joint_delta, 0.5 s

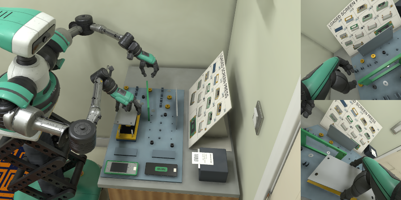R joints 89 16 -87 114 43 -102 96, 449 60 110, 2 -2 -100, 100 -8 2, 87, tips 15 -4 125, 24 98 127, 6 99 126, -10 43 56, -22 42 51. L joints 75 77 -63 121 58 -73 54, 522 302 144, -1 1 -100, -99 -14 1, 22, tips 15 -28 124, 23 -66 125, 6 -65 125, -10 -40 66, -22 -39 59. Torso joints 220. Base. Camera 680 -966 1080, -9 75 -66, 99 10 -2

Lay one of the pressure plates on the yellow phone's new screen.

R463562508558446571543485t500524502i500495501m500488500r500500500l501500500 L500387489515431419586482t502485496i499507497m500507498r500500497l501500497
